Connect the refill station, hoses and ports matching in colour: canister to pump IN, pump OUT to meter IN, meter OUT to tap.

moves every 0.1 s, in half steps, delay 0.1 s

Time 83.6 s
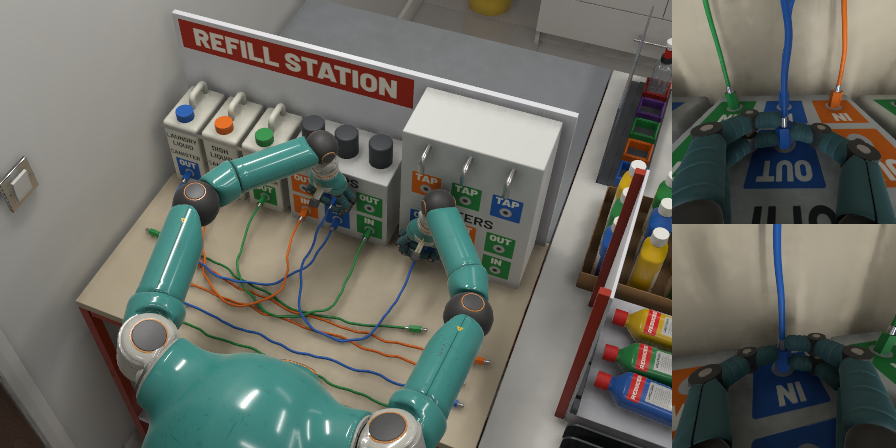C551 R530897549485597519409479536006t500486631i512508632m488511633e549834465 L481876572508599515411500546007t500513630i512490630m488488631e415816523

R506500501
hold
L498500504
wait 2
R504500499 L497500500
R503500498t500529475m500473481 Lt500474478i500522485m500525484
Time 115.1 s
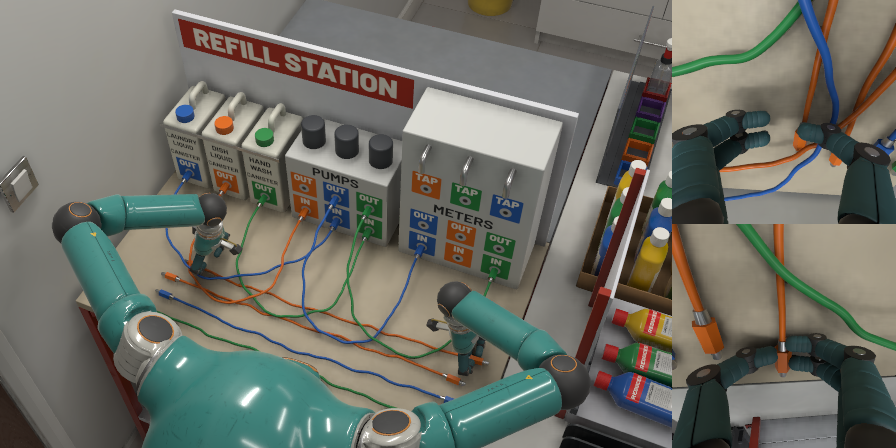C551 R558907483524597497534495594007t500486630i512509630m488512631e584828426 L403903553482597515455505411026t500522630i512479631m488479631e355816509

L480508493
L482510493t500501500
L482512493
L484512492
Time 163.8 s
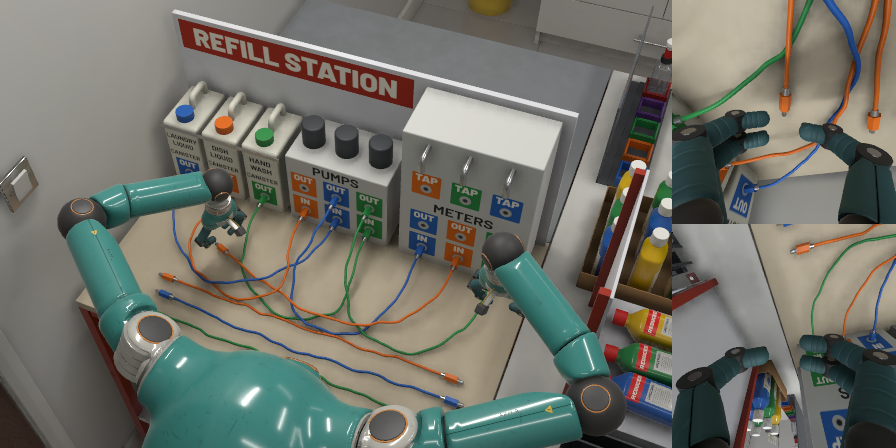C551 R567849481514597519419500558029t500476629i512523631m488523630e588802402 L413890562488597520429505430029t500524629i512478630m488477631e359815511

hold
L500500500500500500500
hold
L500504500t500499500m500501500e504492502
L500516500499500498500t500497499i500502499m500502499e505500504
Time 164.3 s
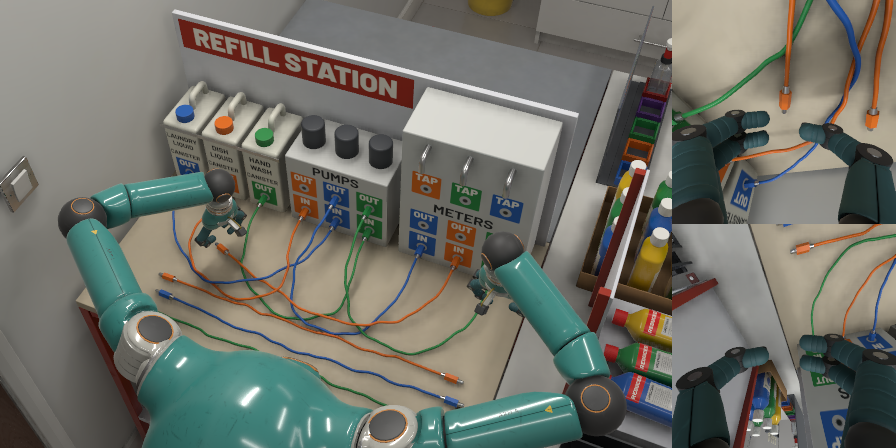C551 R567849481514597519419500558029t500476629i512523631m488523630e588802402 L413890562487597520429505430029t500524629i512478630m488477631e360815512

L502528499498500497500t500499500i500500501m500501500
L500544497495500496500t500497499i500502499m500502499
L500554497494500495500t500500501i500500501m500501500
L500554497
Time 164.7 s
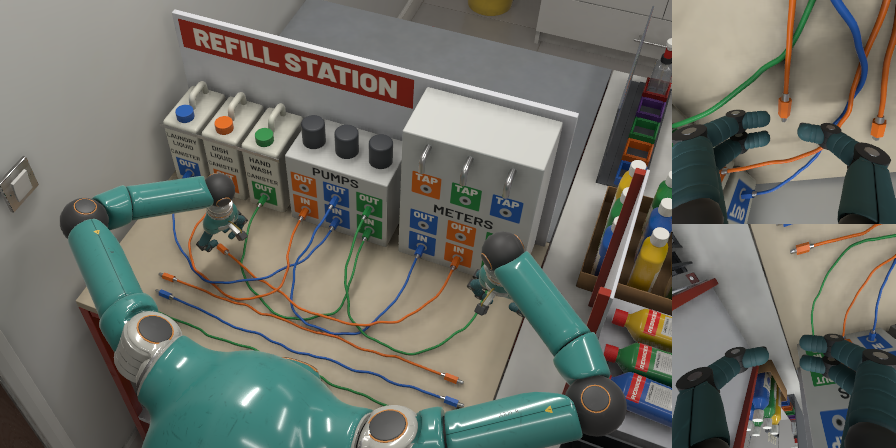C551 R567849481514597519419500558029t500476629i512523631m488523630e588802402 L413897562489598517429505430025t500521629i512479630m488479630e361818512

L499542498498500497500
L502528499
L500518500t500496500i500505500m500504500
L500510500t500495500m500505500
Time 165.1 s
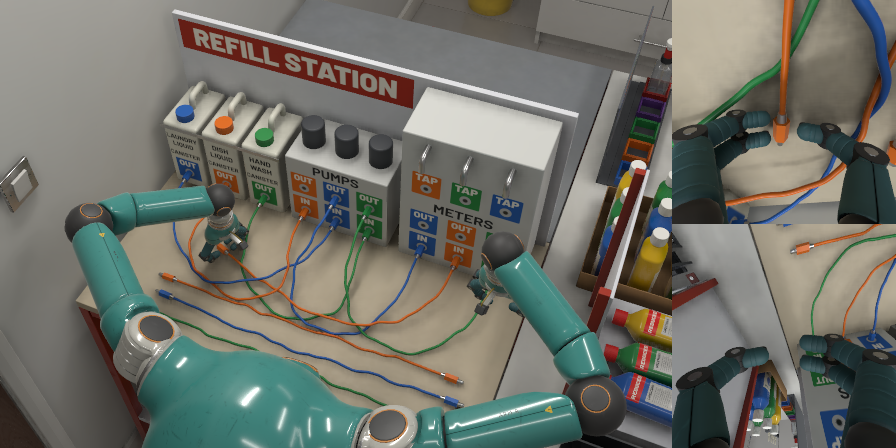C551 R567849481514597519419500558029t500476629i512523631m488523630e588802402 L414905561491598516429505429025t500522630i512479631m488480630e362822513

Li500505500
L500502500t500497500i500505500m500505500
Lt500497500i500505500m500505500
Li500505500
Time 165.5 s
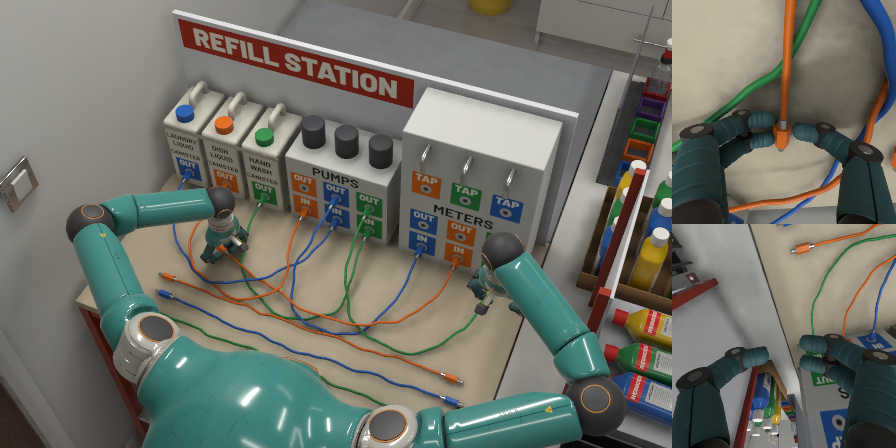C551 R567849481514597519419500558029t500476629i512523631m488523630e588802402 L414906561491598516429505429014t500517630i512485631m488485630e362822513

Lt500502500i500506500m500499500
Li500506500
Lt500495497i500504498m500504498
Lt500483489i500510492m500514493
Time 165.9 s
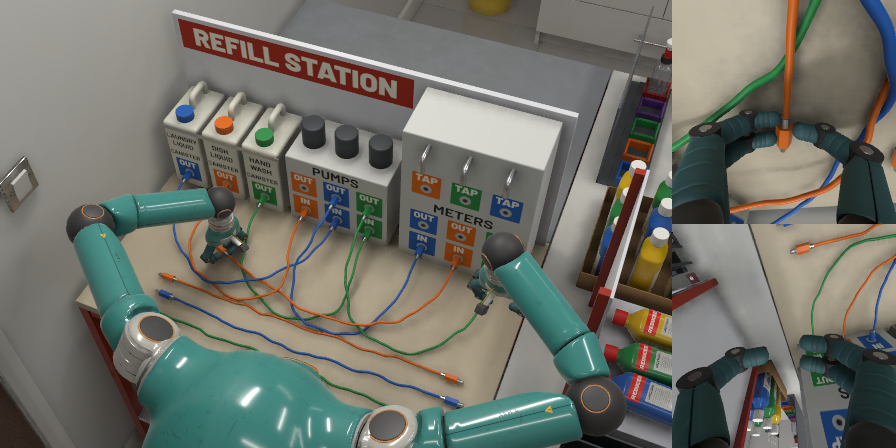C551 R567849481514597519419500558029t500476629i512523631m488523630e588802402 L414906561491598516429505429013t500518630i512490631m488485631e362822513

Lt500478485i500513489m500517490
Lt500483489i500513491m500515492
Lt500481488i500515491m500517491
L500498500t500481487i500516490m500518490
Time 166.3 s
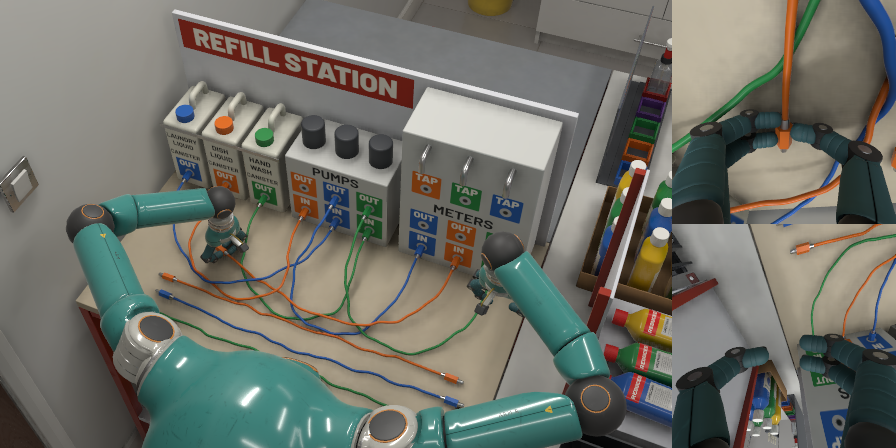C551 R567849481514597519419500558029t500476629i512523631m488523630e588802402 L413906561491598516429505429008t500514628i512490630m488487630e362822513

L500494500t500480486i500517489
L503484500500502500500t500479485m500519488
L507468500500508500500i500518488m500520488
L516450498500516500500t500478484
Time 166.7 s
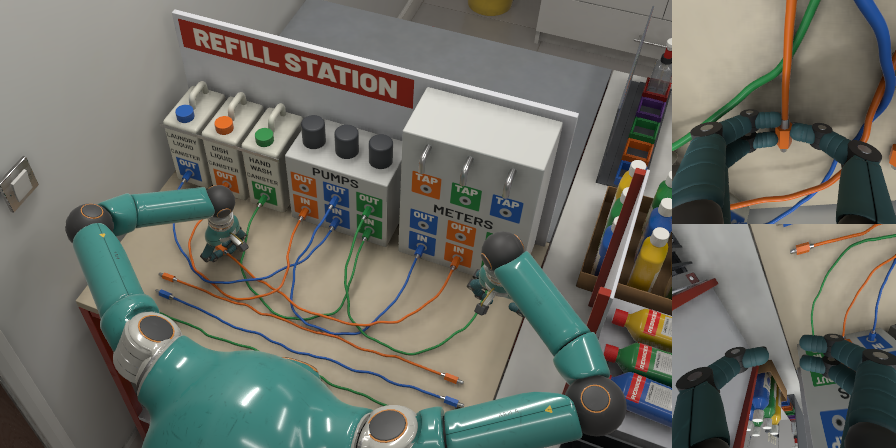C551 R567849481514597519419500558029t500476629i512523631m488523630e588802402 L414904561491598516428505430008t500514629i512490630m488487631e361821513

L529432495501526502500t500478483i500519487m500521487
L542422496501536502500t500477483e506466501
L549424495502544503500t500477482i500520486m500522486e514468505
L554432494502548503500t500476481e519476508
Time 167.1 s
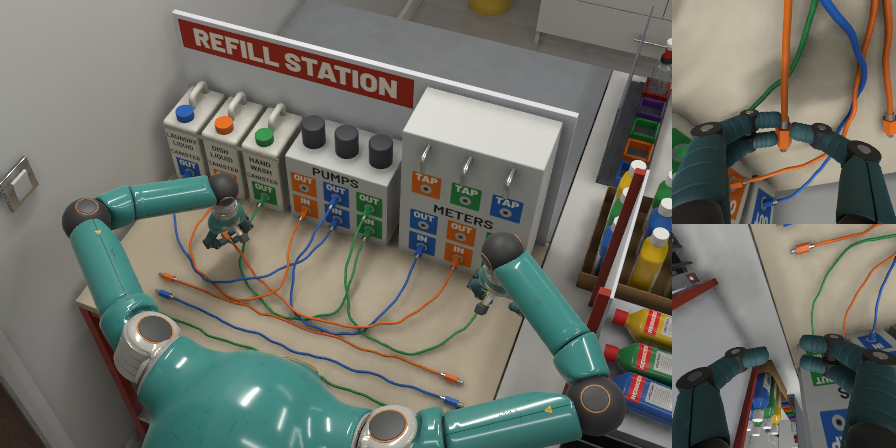C551 R567849481514597519419500558029t500476629i512523631m488523630e588802402 L421889560494598519415505448008t500514629i512490631m488487631e362814513

L558446493502552503500i500521486m500523486e523484510
L558460496501552504500t500475479i500522484m500524484e528492514
L560466497501550502500t500474479i500523484m500525484e527490512
L559476498501550502500t500474478
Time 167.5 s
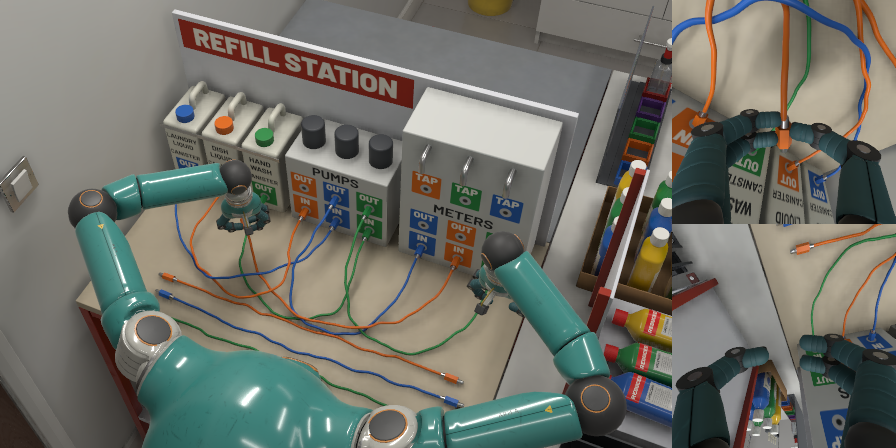C551 R567849481514597519419500558029t500476629i512523631m488523630e588802402 L433878559499597522401503484007t500513629i512490631m488487631e368812515

L561476504502552503500
L562486508502550503500
L562496518501544502500
L559502531501538502500
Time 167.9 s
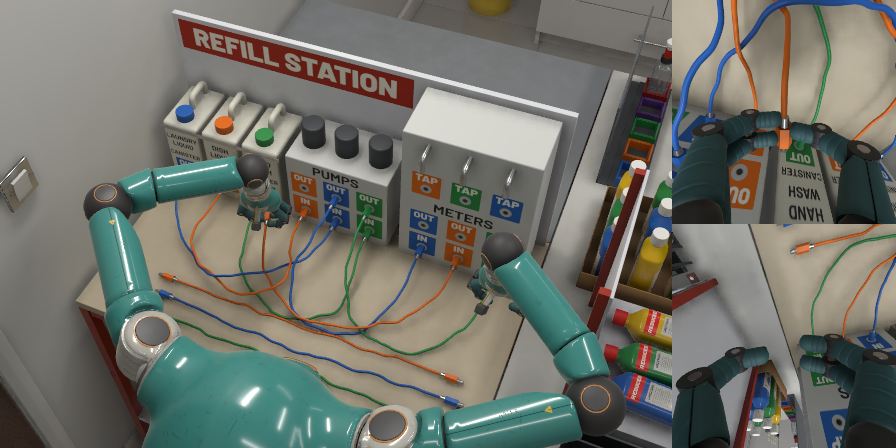C551 R567849481514597519419500558029t500476629i512523631m488523630e588802402 L446874560506597523402501522007t500513630i512491631m488487631e376812519

L546506538501526502500
L534508537500516500500
L520506530
L510504520
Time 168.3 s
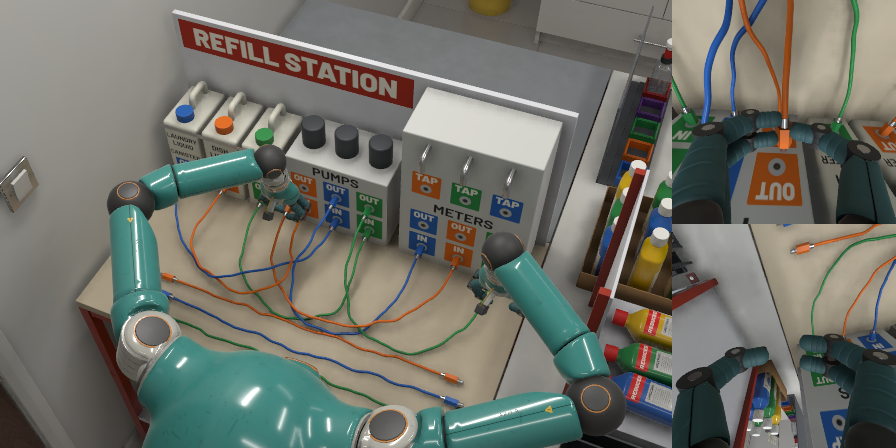C551 R567849481514597519419500558029t500476629i512523631m488523630e588802402 L456875568509597522408500538007t500513630i512491631m488487631e385815522

L504502509
hold
L500500500501500502500
hold
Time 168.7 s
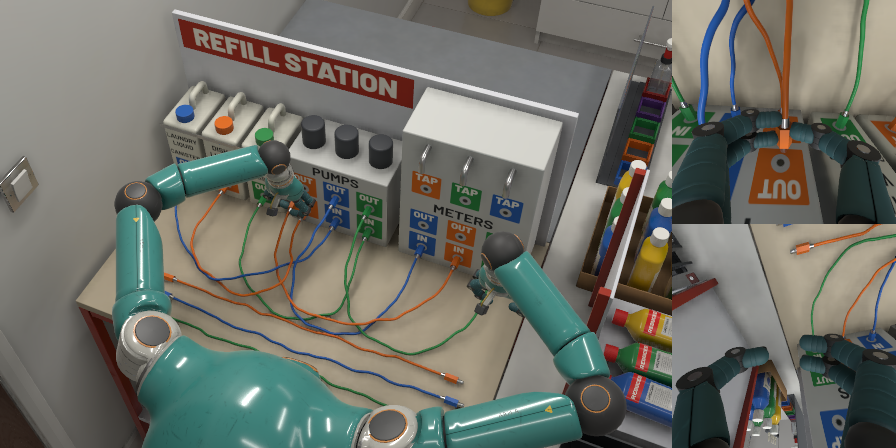C551 R567849481514597519419500558029t500476629i512523631m488523630e588802402 L457876570509597522408500538007t500513630i512491631m488487631e386815522

L500500500
hold
L503500508497502500500
L507500515496504501500
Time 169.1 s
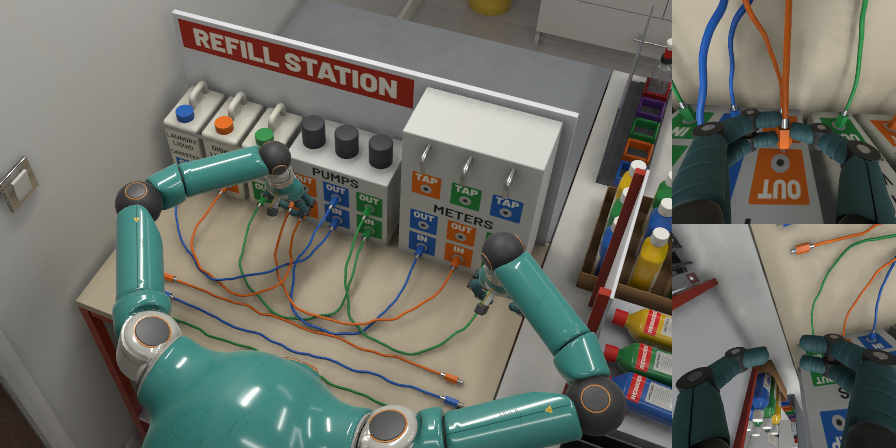C551 R567849481514597519419500558029t500476629i512523631m488523630e588802402 L457876570509597522408500539007t500513630i512491631m488487631e387816522

L510498523497504502500
L512498529497504502500
L512498529
L511500524498502501500
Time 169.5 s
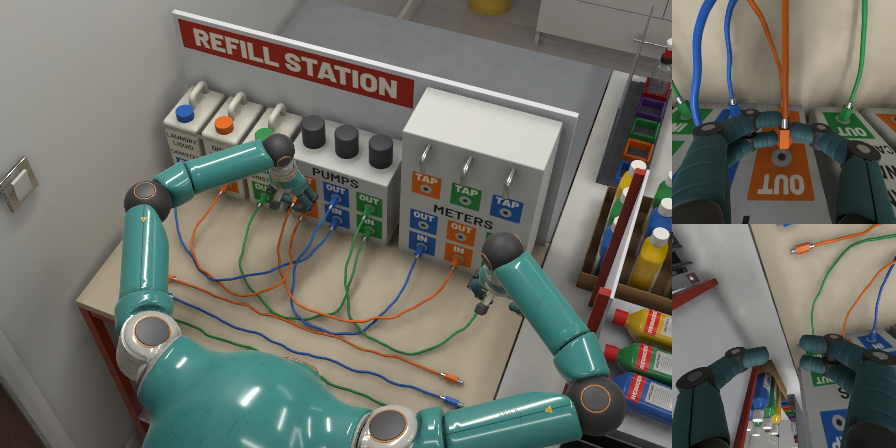C551 R567849481514597519419500558029t500476629i512523631m488523630e588802402 L459876575508598520409500541007t500513630i512491631m488487631e391816523

L509498518
L505498514
L503498510
Lt500473477i500524483m500526483
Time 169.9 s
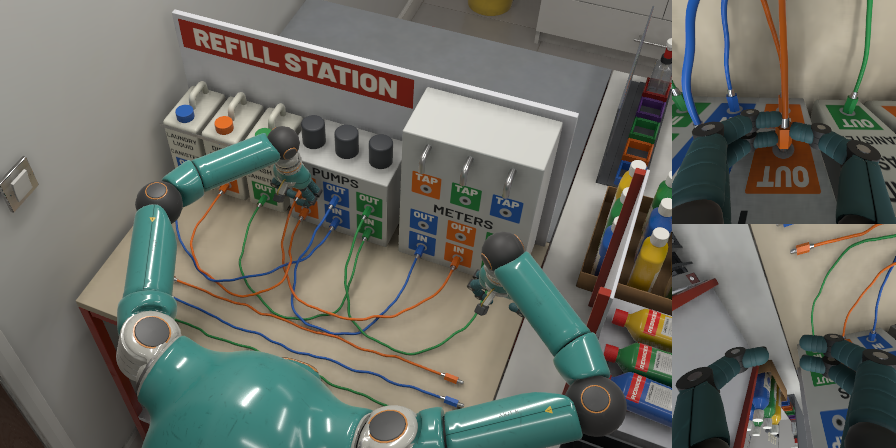C551 R567849480514597519419500558029t500476629i512523631m488523630e588802402 L461875578508598518409500542007t500513630i512491631m488487631e396817523

hold
hold
L499500506
L502500509
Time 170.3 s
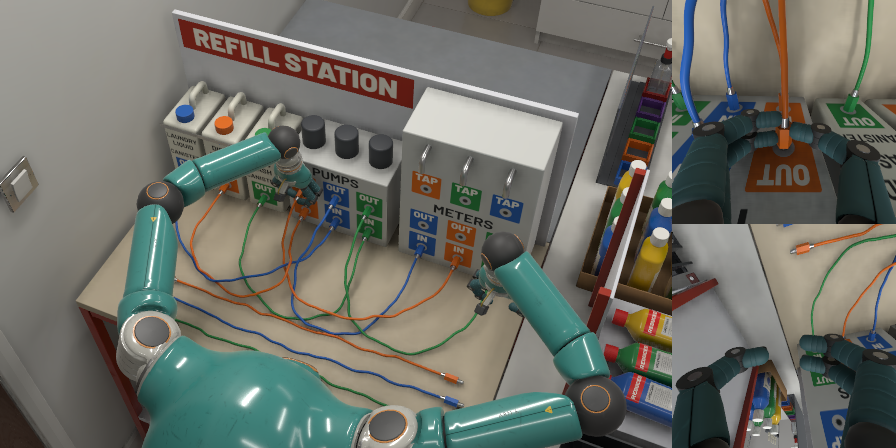C551 R567849480514597519419500558029t500476629i512523631m488523630e588802402 L461875579508598519409499542007t500513630i512491632m488487632e397817523

L504500515
L505498516
L506498518
L506498521
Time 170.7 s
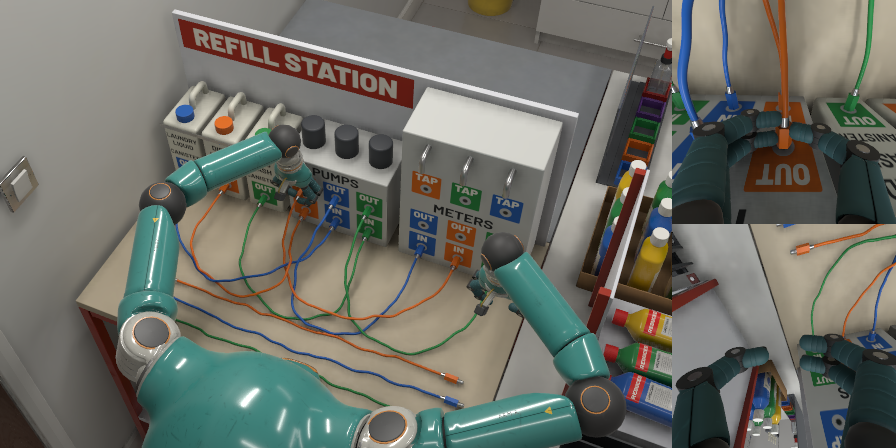C551 R566849480514597519419500558029t500476629i512523631m488523630e588802402 L461876579508598518409499542007t500513630i512491632m488487632e398818523

L506498521
L506498518
L507500520
L507500522
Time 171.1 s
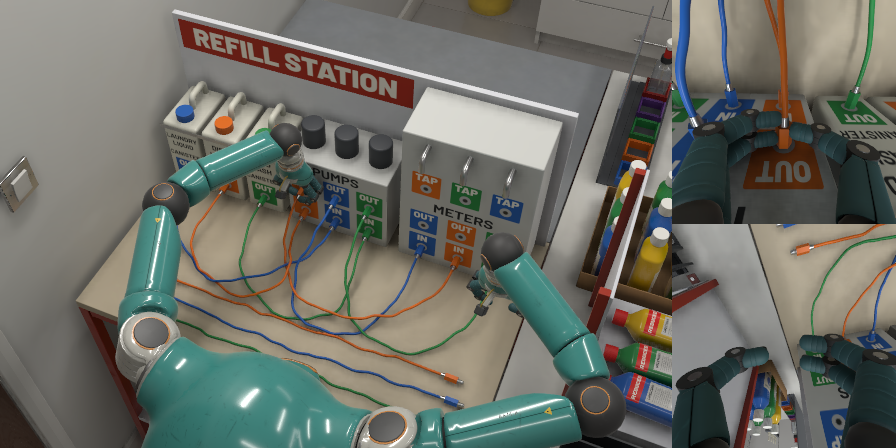C551 R566849480514597519419500558029t500476629i512523631m488523630e588802402 L462875580508598518409499542007t500513630i512491632m488487632e400818523

L508500524
hold
L508498524
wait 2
L501502502
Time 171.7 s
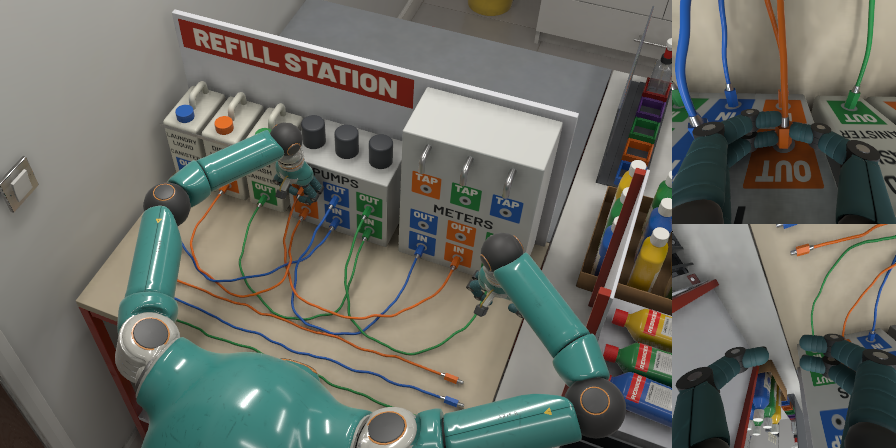C551 R566849480514597519419500558029t500476629i512523631m488523630e588802402 L462875580507598518409499542007t500513630i512490632m488487632e400818523

L500500500
hold
hold
hold
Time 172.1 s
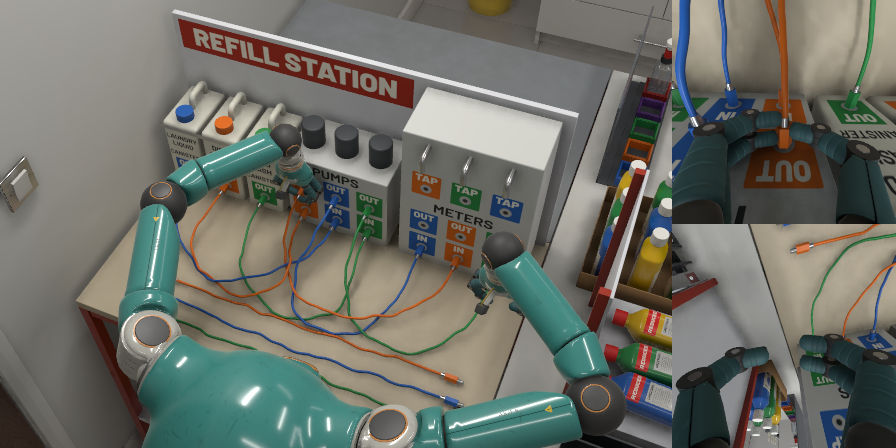C551 R567849481514597519419500558029t500476629i512523631m488523630e588802402 L462875580508598519409499542007t500513630i512491632m488488632e398818524

hold
L500500500
L499500498t500473477m500526482
Lt500480484i500516488m500518487
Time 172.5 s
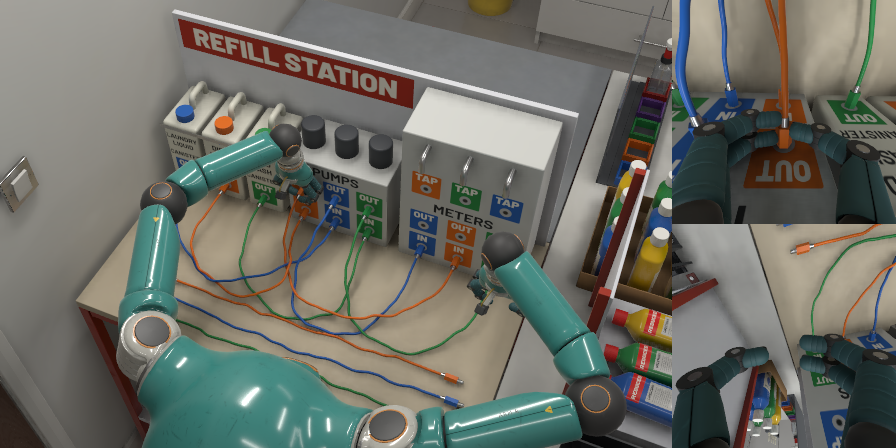C551 R567849481514597519419500558029t500476629i512523631m488523630e588802402 L462875580508598519409499542007t500513630i512491632m488488632e398818523

Lt500496495i500500496m500503495
L500500500t500509499i500488498m500491498
Lt500511500i500487499m500490499
Lt500512501i500487500m500489500
Lt500506501i500494501m500495501
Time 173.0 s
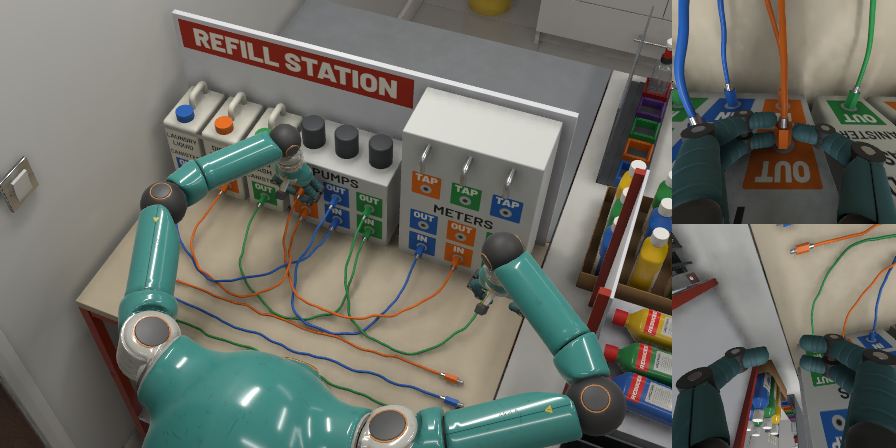C551 R567849481514597519419500558029t500476629i512523631m488523630e588802402 L461875580508598519409499542023t500521629i512480630m488480630e398818523

Lt500501500i500499500
L500498500
R497502500500502500500 L498492497i500501500m500501500
R495504496500506500500 L497486492
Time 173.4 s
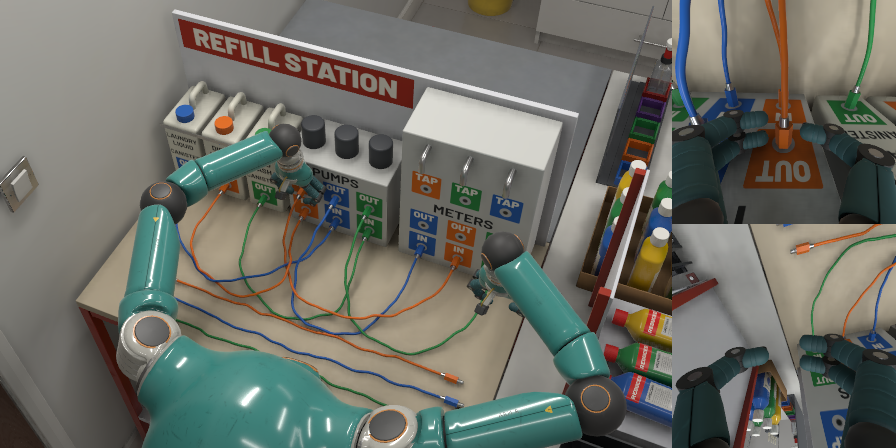C551 R567849481514597519419500558029t500476629i512523631m488523630e588802402 L461875580508598519409499542030t500524629i512477630m488477631e398817523

R489510496500510500500 L492474483
R486514495501516502500 L485464471
R482518493501520502500 L475458454500498500500
R477520493500524500500 L465460444500492500500
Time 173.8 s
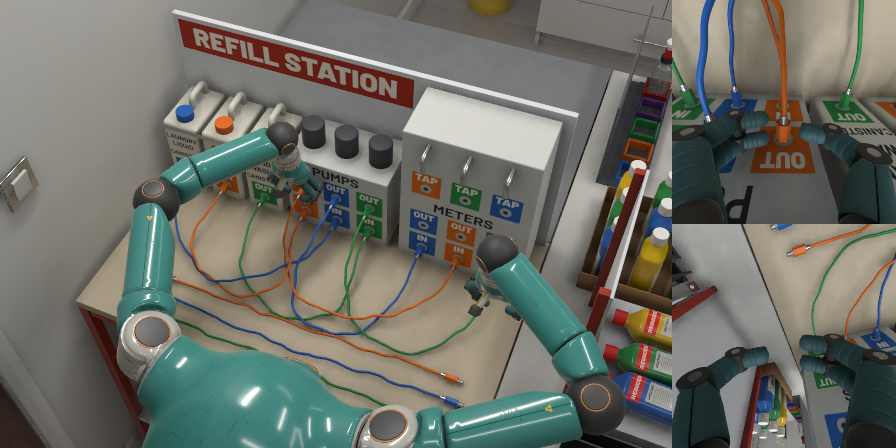C551 R565851480515597518423500564029t500476629i512523631m488523630e588802402 L460870576508598519409499542029t500524629i512477630m488477631e394815523

R471524489500528500500 L447470444502482499500
R470526490503530500500 L432488451500472497500e422478477
R473526491501530502500 L417506458499462498500
R476524491501528502500 L410516465500454500500
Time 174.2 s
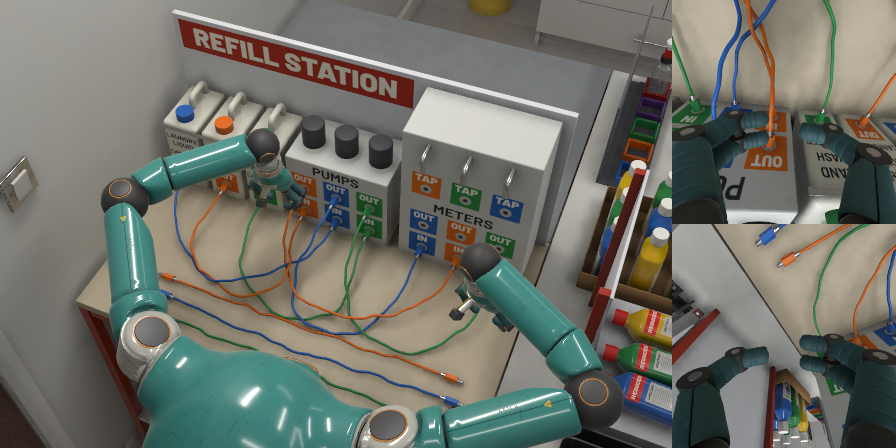C551 R558856477519597516440499580029t500476629i512523631m488523630e588804407 L446864564506598521404500527029t500524629i512477630m488477631e374809518

R480520493500522500500 L414520473502454499500
R482516493500516500500 L424518480502458499500
R489510496500512500500 L445514484500468500500
R495506496500508500500 L466508491500480500500
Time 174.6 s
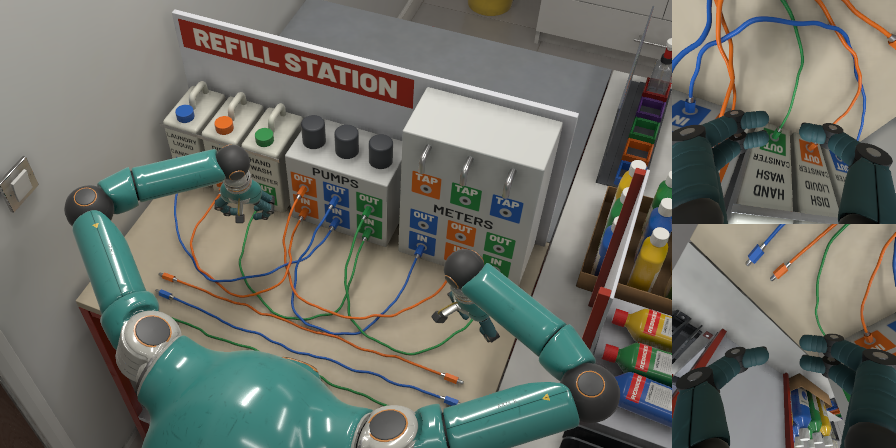C551 R554860476521597513453498588029t500476629i512523631m488523630e587805410 L429868558500597523400501494029t500524629i512477630m488477631e362808512

L485504497
hold
L500500500
hold
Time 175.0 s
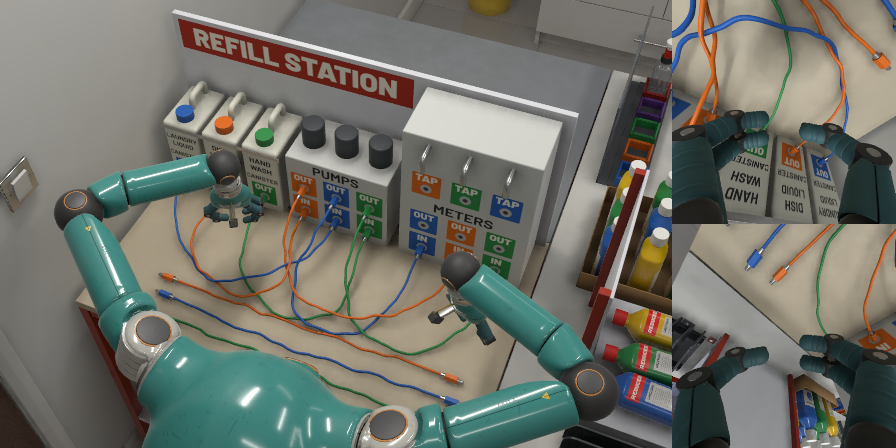C551 R554861476521597512455498589029t500476629i512523631m488523630e587806410 L426869557498597523401501489029t500524629i512477630m488477631e360808511

B499500500
L500500500 B490497500
R500500500 B476492500
B463488500
R499496488 B458486500
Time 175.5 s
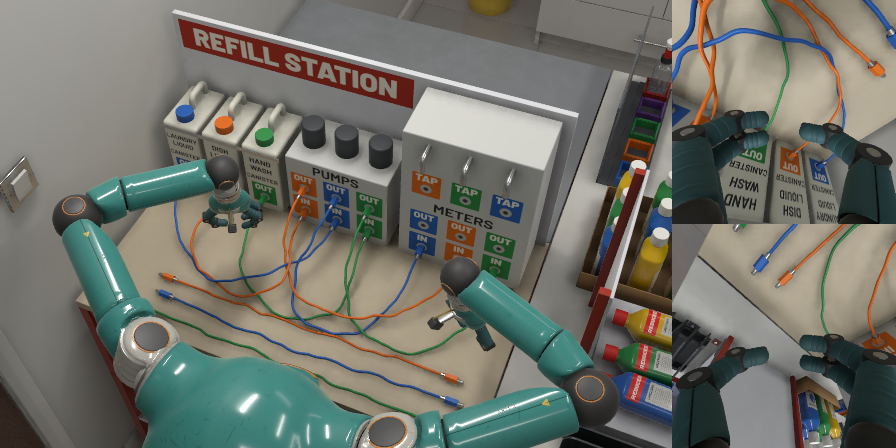C551 R553861470521597512455499589029t500476629i512523631m488523630e587806405 L425870551498597523401501489029t500524629i512477630m488477631e360808506

B463488500
B477492500
hold
hold
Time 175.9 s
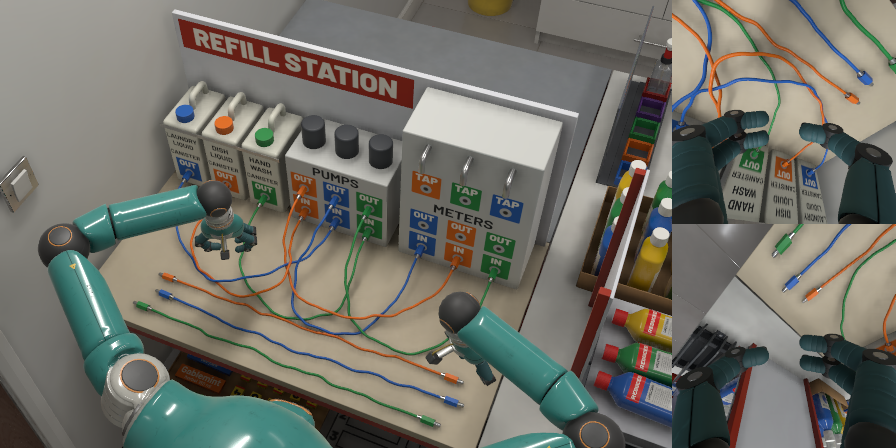C551 R552860453522597513455498589029t500476629i512523631m488523630e585806389 L423868535498597524401501489029t500524629i512477630m488477631e358808490

hold
hold
hold
hold
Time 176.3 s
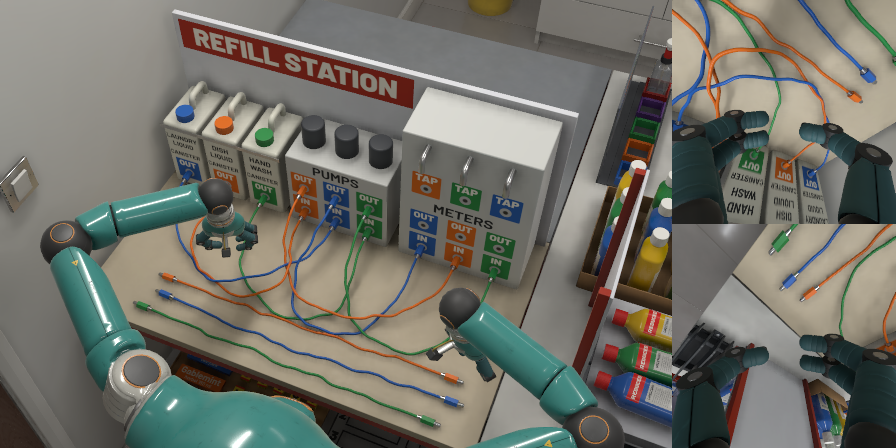C551 R552861455521597512455498589029t500476629i512523631m488523630e585806390 L424869537498597523401501489029t500524629i512477630m488477631e358808491

hold
R496506501500504500500 L489504499500494500500
R489512496500510500500 L477508493500488500500
R481522492501520502500 L456516486502476499500
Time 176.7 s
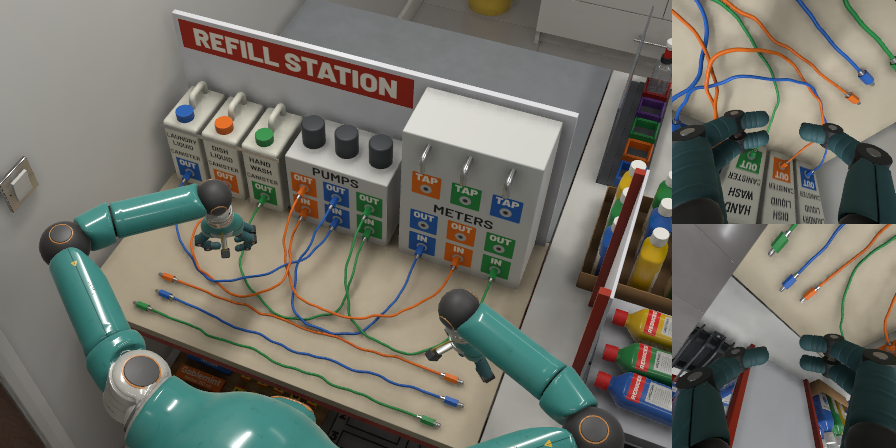C551 R551862455522597512458498591029t500476629i512523631m488523630e585806391 L421870536497597523401501485029t500524629i512477630m488477631e357808489

R473532491501530502500 L438522482502466499500
R466542488501538502500 L421528480500458497500
R460548488501542502500 L412532477500454497500
R457552487501546502500 L408534475502450499500
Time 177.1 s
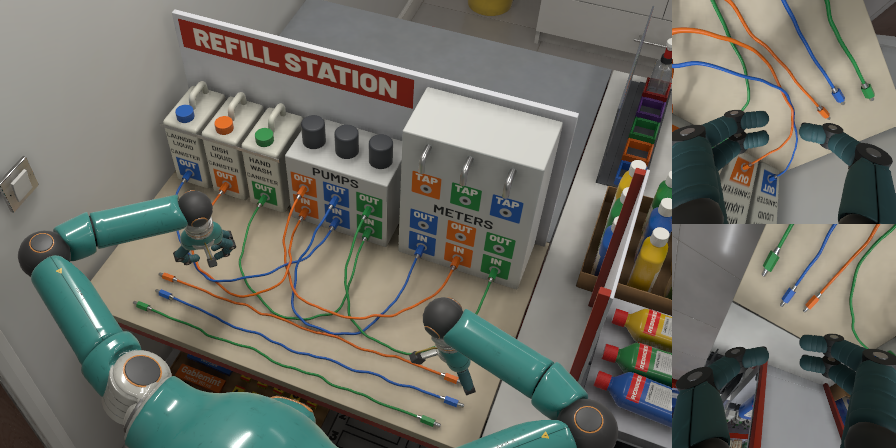C551 R544871453523597507484497599029t500476629i512523631m488523630e584811397 L405875532492597522410503456029t500524629i512477630m488477631e347807482

R457552487501546502500 L408534475502450499500
R459552486501546502500 L408534475500450497500
R459552486502546503500 L409532474500450497500
R462554486502544503500 L412534474500452500500
